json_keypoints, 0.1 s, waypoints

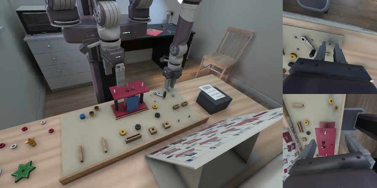R 370 -70 196, 0 1 -100, -98 -18 -1, 94. L 353 253 44, 0 0 -100, 2 100 0, 28. Base. Camera 815 -184 497, -67 37 -65, 44 90 5
{"right": {"points": [369.7, -70.9, 316.3, 426.4, -59.6, 196.7, 314.2, -80.1, 196.0]}, "left": {"points": [352.9, 253.6, 164.5, 353.1, 277.3, 44.4, 352.3, 229.5, 44.5]}, "base": [0.0, 0.0, 0.000]}

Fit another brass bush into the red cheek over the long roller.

{"right": {"points": [348.4, -136.5, 286.3, 400.6, -114.5, 166.1, 295.9, -159.6, 166.5]}, "left": {"points": [353.7, 253.6, 165.2, 354.0, 277.5, 45.2, 353.0, 229.7, 45.2]}, "base": [0.4, 0.3, 0.001]}
